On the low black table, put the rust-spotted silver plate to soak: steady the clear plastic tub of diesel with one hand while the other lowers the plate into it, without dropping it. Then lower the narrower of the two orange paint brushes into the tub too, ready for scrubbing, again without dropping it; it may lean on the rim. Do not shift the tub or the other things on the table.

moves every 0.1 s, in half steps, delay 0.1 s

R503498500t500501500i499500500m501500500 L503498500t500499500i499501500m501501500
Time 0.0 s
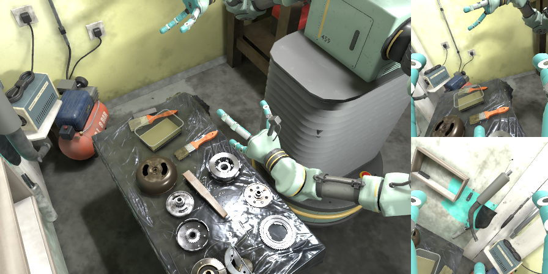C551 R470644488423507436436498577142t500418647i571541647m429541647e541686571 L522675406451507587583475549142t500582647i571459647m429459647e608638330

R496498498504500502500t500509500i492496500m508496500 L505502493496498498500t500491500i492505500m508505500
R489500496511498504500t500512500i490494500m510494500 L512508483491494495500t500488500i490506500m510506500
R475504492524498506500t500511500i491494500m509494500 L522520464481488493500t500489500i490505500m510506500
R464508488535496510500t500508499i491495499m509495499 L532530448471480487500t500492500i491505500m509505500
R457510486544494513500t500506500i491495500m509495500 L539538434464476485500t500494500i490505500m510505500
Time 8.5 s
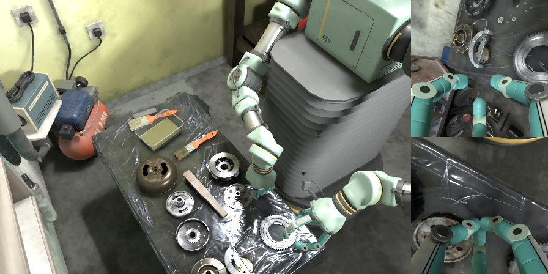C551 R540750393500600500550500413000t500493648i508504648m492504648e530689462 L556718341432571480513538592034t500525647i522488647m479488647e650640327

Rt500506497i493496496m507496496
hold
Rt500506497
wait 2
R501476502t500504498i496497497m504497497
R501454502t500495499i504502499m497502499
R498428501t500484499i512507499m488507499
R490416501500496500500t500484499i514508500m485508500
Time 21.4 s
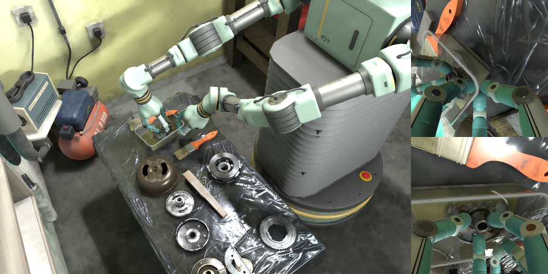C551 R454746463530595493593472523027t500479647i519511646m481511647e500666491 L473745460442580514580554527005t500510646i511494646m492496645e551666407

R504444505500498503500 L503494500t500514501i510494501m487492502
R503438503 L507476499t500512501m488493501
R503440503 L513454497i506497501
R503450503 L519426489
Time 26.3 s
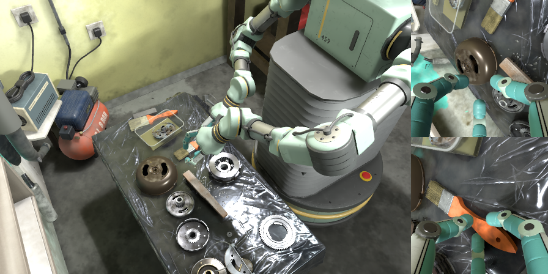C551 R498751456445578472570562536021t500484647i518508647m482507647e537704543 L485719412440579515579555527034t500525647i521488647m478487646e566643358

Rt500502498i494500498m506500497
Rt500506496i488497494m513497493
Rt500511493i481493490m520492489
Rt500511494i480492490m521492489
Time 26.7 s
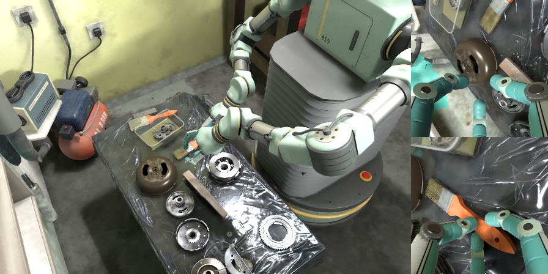C551 R498752456445579472570562536013t500492643i518506646m483505646e537704543 L485719412440579515579555527034t500525647i521488647m478487646e566643358

Rt500506496i480493490
R500496500
Rt500502499
Ri480495490
Rt500501500
hold
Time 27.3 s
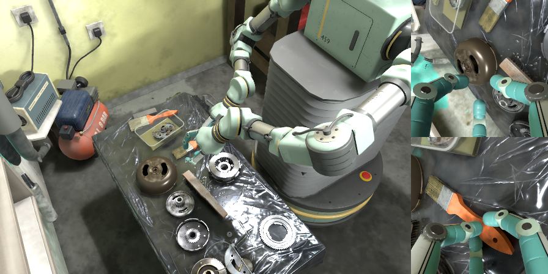C551 R497752456445579472570562536009t500496641i517504645m484503645e537704543 L485719412440579515579555527034t500525647i521488647m478487646e566643358

hold
R499476498502502499500
R494452499500506497500i480496490
R490418498499510496500
R486396499498514494500m521496489
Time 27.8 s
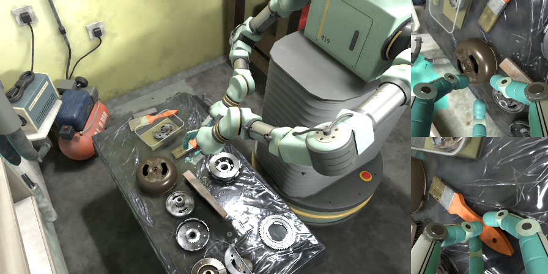C551 R497747456445579473572561534009t500496641i517504645m483502645e536704542 L485719412440579515579555527034t500525647i521488647m478487646e566643358

R480380498496518493500
R472378497497524490500
R459394498496532485500
R451418497495538481500
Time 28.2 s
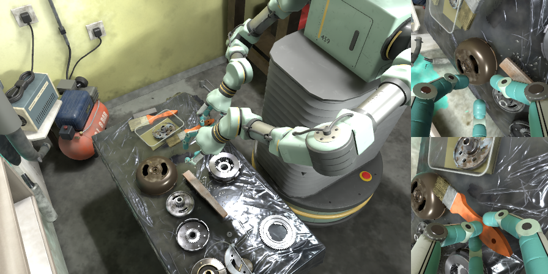C551 R493730456447582478578558525009t500496641i517504645m484502645e532703535 L485719412440579514579555527034t500525647i521488647m478487646e566643358

R445442496493544480500m521497489e481508417
R443456498493548480500
R441464497493548480500
R442466499493548480500i479496490m522498489
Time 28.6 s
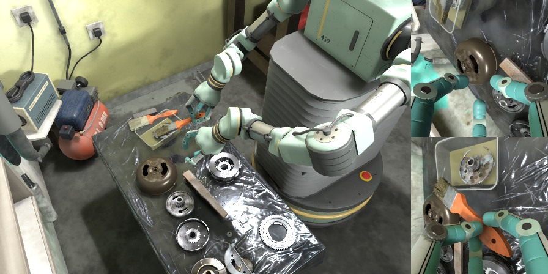C551 R485723456451586486586550506009t500496641i517504645m484502645e530704526 L485719412440579514579555527034t500525647i521488647m478487646e566643358

R443468498493546480500
R449470498492542481500e463476443
R459476498494536484500e459470464
R467480498497526490500e461468481
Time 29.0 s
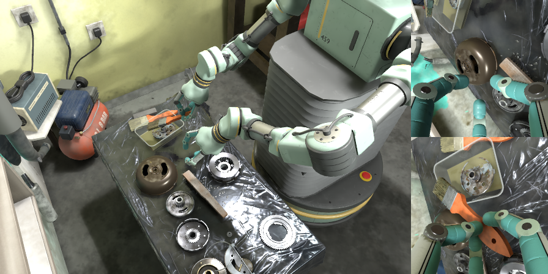C551 R476719456459591494590539481009t500496641i517504645m484503645e524702514 L485719412440579515579555527034t500525647i521488647m478487646e566643358

R482486500498518494500e472476492
hold
Ri479497490
Rm522498489
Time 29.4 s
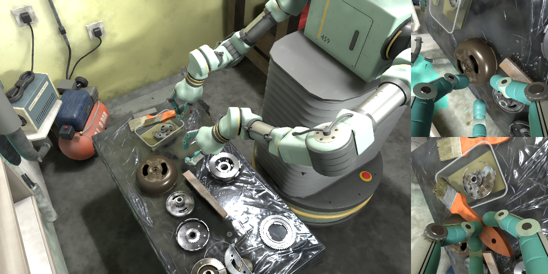C551 R474717456461592496589536474009t500496641i517504645m484503645e521699513 L485719412440579515579555527034t500525647i521488647m478487646e566643358

hold
R502496499t500500501
R502498499m522499489
R500516500501498502500
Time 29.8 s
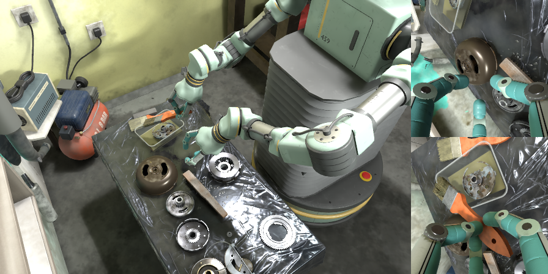C551 R474717456461592496589537474009t500496641i517504645m484503645e521699513 L485719412440579515579555527034t500525647i521488647m478487646e566643358

R500536500503498500500t500500499
R500558500503496500500
R500570500504496502500
R497572500
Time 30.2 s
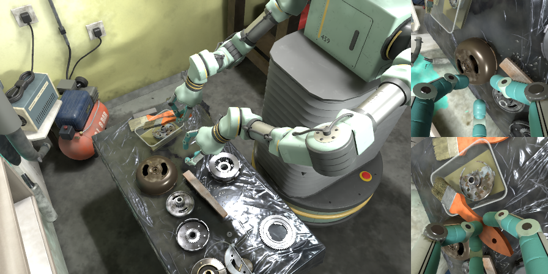C551 R473725456461592497590537475009t500496641i517504645m484503645e523701515 L485719412440579515579555527034t500525647i521488647m478487646e566643358

R496566501504498502500t500500501
R493554501
R493542501m523499489
R494526499
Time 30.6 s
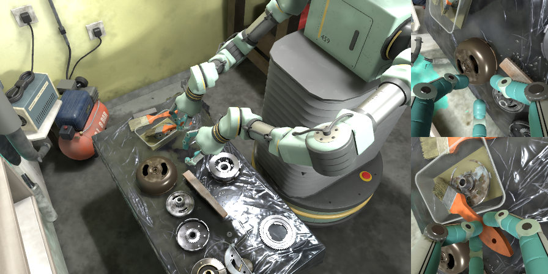C551 R472734456461592498590538477009t500496641i517504645m484503645e525702517 L485719412440579515579555527034t500525647i521488647m478487646e566643358

hold
hold
hold
hold
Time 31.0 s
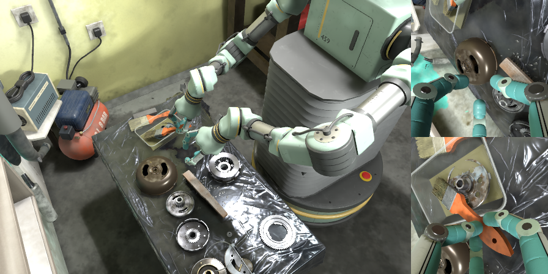C551 R472736456461592498590538477009t500496641i517504645m484503645e525702517 L485719412440579515579555527034t500525647i521488647m478487646e566643358

Ri483498493m515495492
Ri494499498m506500498
Rt500499500i501500500m500501500
Rt500498500i502501500m499502500
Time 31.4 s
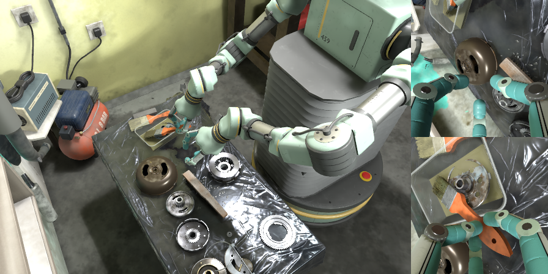C551 R472736456461592498590538477011t500496642i518505646m482503646e525702517 L485719412440579515579555527034t500525647i521488647m478487646e566643358

Rt500496500i503502500m498502500
Rt500495501i503502500m497503500
Rt500485503i507507500m494507500
Rt500485504i504507501m496507501
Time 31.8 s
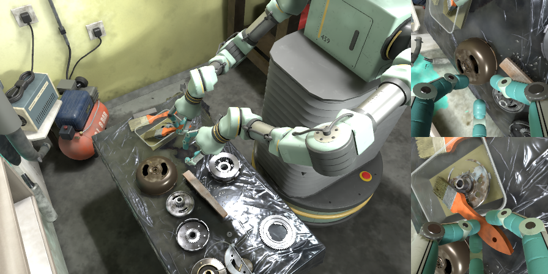C551 R472736456461592498590538477021t500489643i522507646m479507646e525702517 L485719412440579515579555527034t500525647i521488647m478487646e566643358

Rt500487504i501505501
Rt500493502m500503501
R503494500t500496501i498501500
R504482502
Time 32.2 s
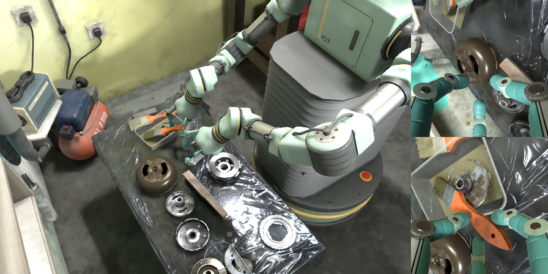C551 R472736456461592498590538477035t500476646i524512647m477512647e525702517 L485719412440579515579555527034t500525647i521488647m478487646e566643358

R508462501e499502490
R513440503t500499500e497500484
R522422505t500495500i503502500m497502500
R536408512t500487500i510506500m490506500e484488493
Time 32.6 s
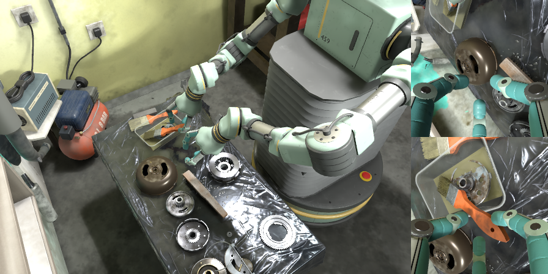C551 R473730456461592498590538477037t500473646i523513647m477513647e525702516 L485719412440579515579555527034t500525647i521488647m478487646e566643358

R549400519e454458523
R557402525e420420557
R559410527e400388573
R553428526e404382567
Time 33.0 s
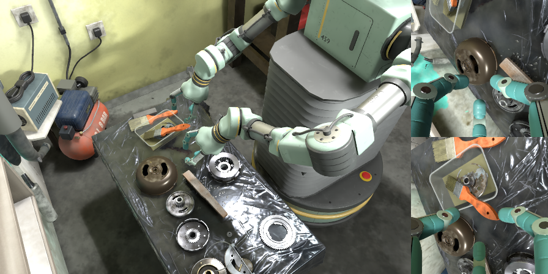C551 R480715459460592497589539477059t500462647i532519647m468518647e516693521 L485719412440579515579555527034t500525647i521488647m478487646e566643358

R543448524e426396551
R530468517e453430531
hold
R507492505500500497500
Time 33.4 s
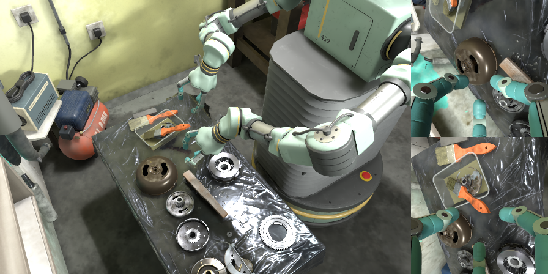C551 R485709461460592498589539477060t500462647i533519647m467518647e507681527 L485719412440579514579555527034t500525647i521488647m478487646e566643358

R504496502
hold
hold
hold
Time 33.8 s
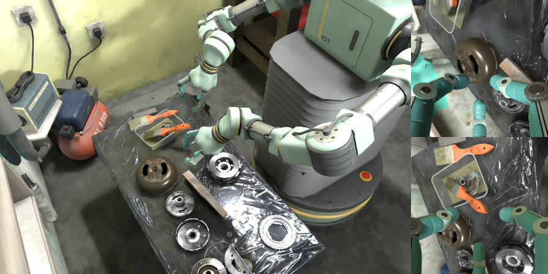C551 R486709462461592498590537477060t500462647i533519647m467518647e506679528 L485719412440579515579555527034t500525647i521488647m478487646e566643358

hold
hold
hold
hold
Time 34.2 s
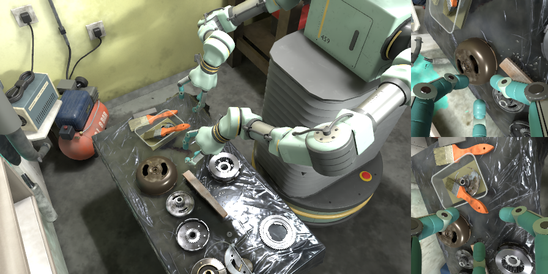C551 R486709462461592498590537477060t500462647i533519647m467518647e506679528 L485719412440579515579555527034t500525647i521488647m478487646e566643358

hold
hold
hold
hold
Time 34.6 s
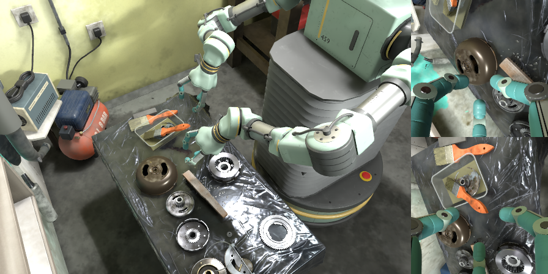C551 R486709462461592498590537477060t500462647i533519647m467518647e506679528 L485719412440579515579555527034t500525647i521488647m478487646e566643358

done
